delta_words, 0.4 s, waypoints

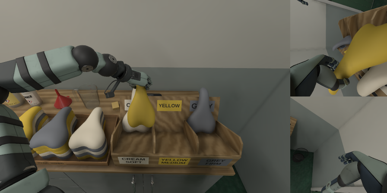R 532 208 117, 1 100 0, 74 -1 67, 81, tips 13 -10 103, 18 89 104, 3 90 105, -11 90 102. L -20 348 460, 2 82 57, -100 0 3, 36, tips 14 -16 104, 17 -65 105, 3 -64 105, -11 -62 102. Base. Head 23 41. Camera 1549, 0 66 75, 100 0 0

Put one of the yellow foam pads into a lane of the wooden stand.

R right 0 L right 99 up 4 away 3 tipaway 14 close 17t501480495i500512498m500507498r500504500 B500500500
